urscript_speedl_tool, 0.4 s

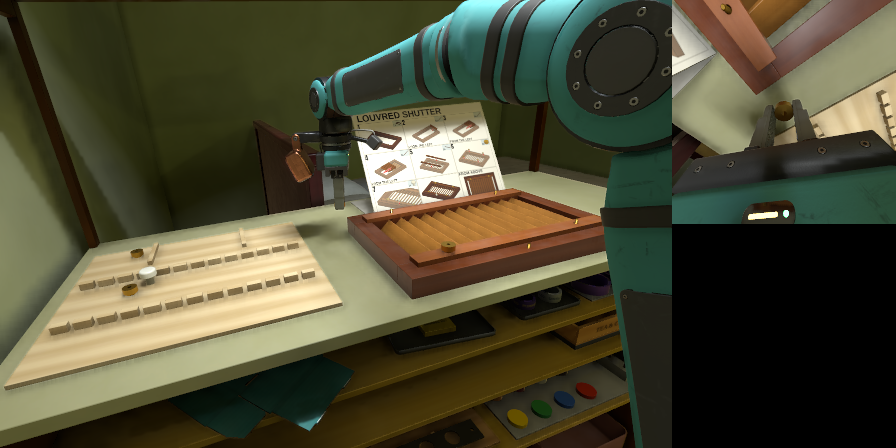R -8 251 769, 0 100 0, -6 0 -100, 25. Base. Camera 346, -2 37 93, 100 7 0

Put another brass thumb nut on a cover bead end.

speedl(in_tool([0.224, -0.058, -0.003, 0.01, 0.01, -0.47]), a=5)
rq_move(255)
set_base([0.000, 0.000, 0.000])
